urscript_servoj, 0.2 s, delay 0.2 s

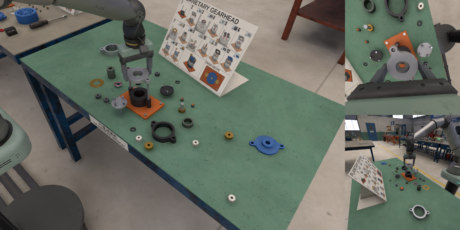R joints 55 32 40 95 -23 61 -77, 518 -229 961, 0 0 -100, -94 35 0, 81. Torso joints 469. Base. Camera 12 -798 1509, 55 44 -71, 64 -77 3
servoj([0.9517, 0.5581, 0.6980, 1.6598, -0.3992, 1.0721, -1.3486])
rq_move(66)
set_torso([0.469])
set_base([0.000, 0.000, 0.0000])

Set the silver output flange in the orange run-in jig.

servoj([0.9445, 0.5722, 0.6883, 1.6713, -0.4105, 1.0484, -1.3409])
rq_move(98)
